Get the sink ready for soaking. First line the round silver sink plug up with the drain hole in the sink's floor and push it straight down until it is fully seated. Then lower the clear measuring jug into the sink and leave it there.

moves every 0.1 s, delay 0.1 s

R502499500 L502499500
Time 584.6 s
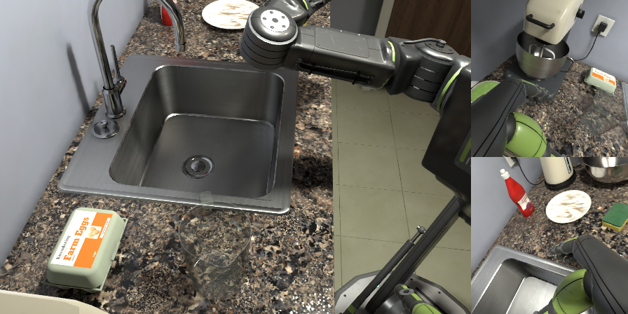C546 R517639507423560479494527596096t515488623i521606624m504606625r487607622l472604602e515609433 L539628313467565568586491550096t515512623i521394624m504394625r487393622l472396602e628651279

Rm500498500
Ri498500500m500481499r500489501l500498501
Ri496500500m500456485r500458494l502476507
Ri495500500m502445462r502437467l506446496
Rm502460456r503450448l507439468
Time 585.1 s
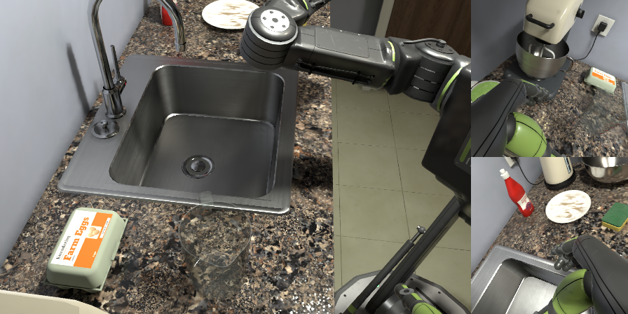C546 R517639507423560479494527596080t515488623i517606624m504560609r488562613l474576609e515609434 L539628313467565568586491550096t515512623i521394624m504394625r487393622l472396602e628651279

Ri498500500l505462455
Rl501489465
Rm500499494l500500486
Rt500501500i500499500m500500495r500501495l500501494
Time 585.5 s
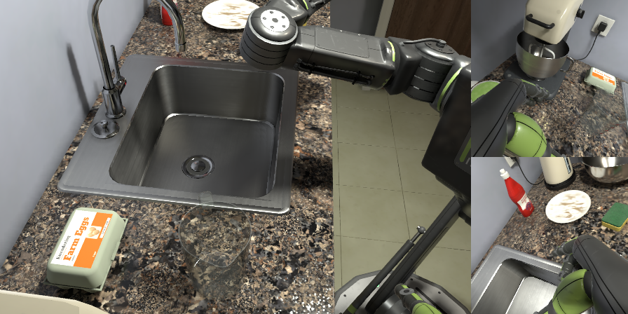C546 R517639507423560479494527596071t515488623i515605624m506543578r490539571l478538563e515609434 L539628313467565568586491550096t515512623i521394624m504394625r487393622l472396602e628651279

R496506499502500501500t500512501i500489501
R488517498504499503500t500514501i500487501
R479528495506500504500t500515501i500485501
R473534492508501505500t500513500i500486500
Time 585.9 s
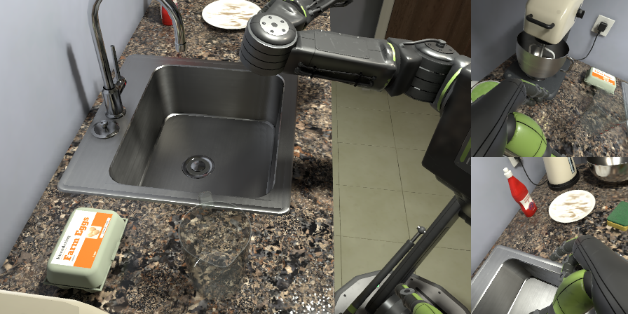C546 R512646506421559481493522597050t515502624i516591625m506543574r490540566l479539560e514612428 L539628313467565568586491550096t515512623i521394624m504394625r487393622l472396602e628651279

R469536487509502505500t500513500i500487500
R468535483508503505500t500513500i500488500
R466533480507504504500t500511500i500489500
R465530477507505503500t500508500i500495500
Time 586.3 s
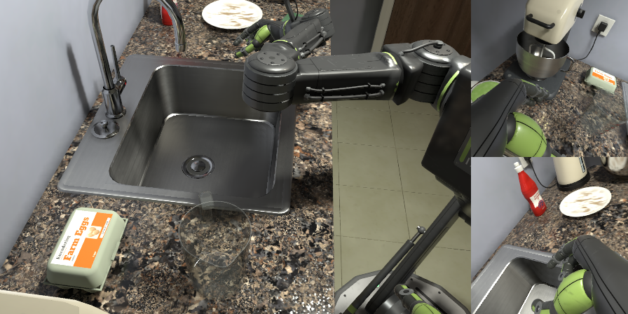C546 R497662500417555491495510599027t515517624i516575625m506543574r490540566l479539560e516622411 L539628313467565568586491550096t515512623i521394624m504394625r487393622l472396602e628651279

R464527474507507502500t500502500i500496500
R462523472506508501500t500502500i499498500e525514449 Le500500500
R461519469504509500500t500502499i500496499e526502456
R461516468503510499500t501511498i501488498m500500498r500500497l501501498e522487466
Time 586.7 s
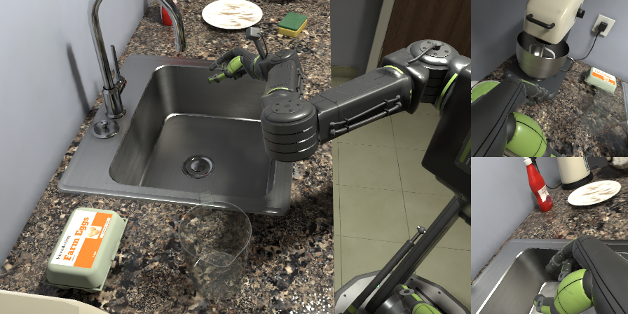C546 R483672490416554503504501600022t515521624i515572625m506543574r490540566l479539560e523628394 L539628313467565568586491550096t515512623i521394624m504394625r487393622l472396602e628651279

R461511467503511498500t500504499i500496499m501500500r500500499l500500499e518478476 L501499500
R461507467502511497500t500508499i500492499m500500498r500500498l500501498e514477483
R460503467500511497500t499495501i499507501m500500502r500500501l500500501
R460500467498512496500
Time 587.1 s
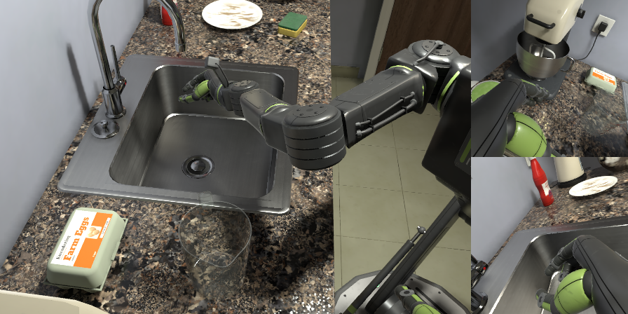C546 R466677476419556517519498598010t515529623i516564624m506543572r490540564l478539558e532621383 L539628312467565568586491550096t515512623i521394624m504394625r487393622l472396602e628651279

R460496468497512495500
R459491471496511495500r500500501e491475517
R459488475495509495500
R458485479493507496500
